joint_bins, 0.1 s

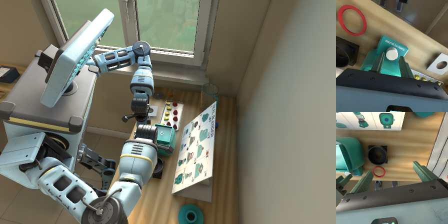R joints 127 43 -103 123 -82 82 -102, 400 -166 197, 0 0 -100, 0 -100 0, 110. L joints 119 27 -113 124 83 -70 97, 357 87 93, 1 0 -100, 1 100 0, 40. Torso joints 446. Base. Camera 447 -607 1005, 4 68 -74, 100 -5 1

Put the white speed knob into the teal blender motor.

128 128 128 128 128 128 128 255 128 128 128 128 128 128 128 16 128 128 128 128
